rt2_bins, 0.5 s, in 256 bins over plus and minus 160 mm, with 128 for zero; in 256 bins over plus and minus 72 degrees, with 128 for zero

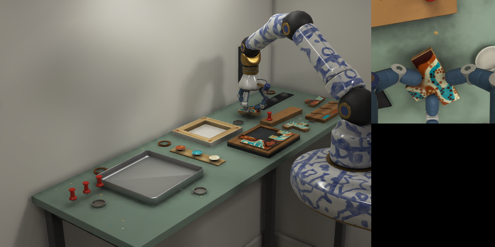R 553 -303 28, 0 1 -100, 79 62 0, 33, tips 0 -25 133, 22 13 133, -20 10 133. Base. Camera -371 1573 804, 51 -78 -37, -84 -53 -3

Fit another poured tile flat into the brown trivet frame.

0 108 154 154 129 129 87 222 128 128 128 128 128 128 128 128 128 128 128 128
